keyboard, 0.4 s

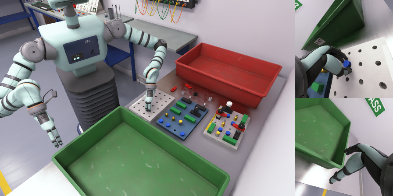R -388 590 437, 0 100 0, 57 0 -82, 81, tips 13 -10 103, 18 89 104, 3 90 105. L -13 753 747, 0 100 0, 7 0 100, 26, tips 13 -21 104, 20 -59 105, 5 -59 105. Base. Camera 783, -2 67 74, 100 3 0

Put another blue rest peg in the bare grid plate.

L> d8 r26 s8 q2 z8 thumb 0 2 0 index 0 -1 0 middle 1 -2 0
